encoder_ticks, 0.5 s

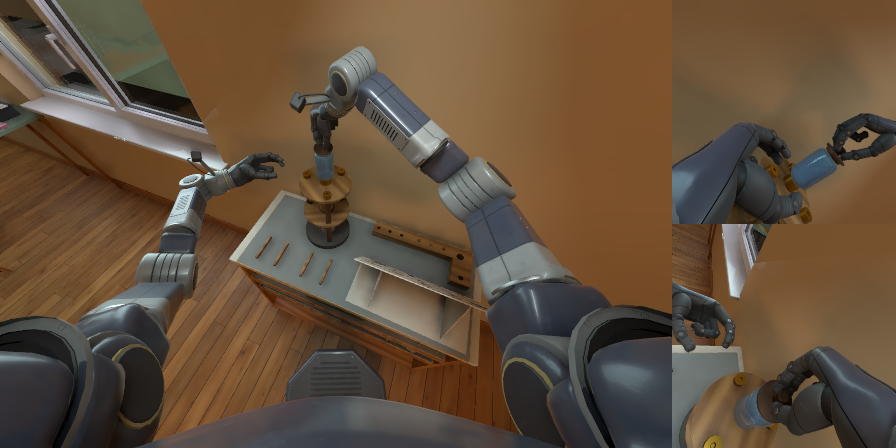R joints 5 80 -58 58 52 -75 19, 653 25 456, 0 0 -100, 90 44 0, 8, tips 15 35 124, 24 58 125, 6 57 125, -10 42 59, -22 41 54. L joints 28 53 -29 26 116 -81 -14, 639 171 379, -21 -98 0, -98 21 0, 44, tips 14 -17 124, 24 -76 125, 6 -76 126, -10 -41 66, -21 -39 59. Torso joints 770. Base. Head -1 55. Camera 108 0 841, 57 -1 -82, -2 -100 0
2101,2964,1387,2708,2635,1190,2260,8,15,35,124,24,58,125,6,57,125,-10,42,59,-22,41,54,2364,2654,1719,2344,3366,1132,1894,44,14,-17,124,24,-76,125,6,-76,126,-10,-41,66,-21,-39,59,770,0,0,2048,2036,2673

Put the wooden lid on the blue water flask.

2108,2969,1372,2712,2648,1196,2265,0,16,43,122,23,52,124,6,54,124,-10,42,59,-21,41,54,2364,2654,1719,2342,3367,1131,1893,44,15,-18,124,24,-76,125,6,-76,126,-10,-41,66,-21,-39,59,771,0,0,2048,2037,2673
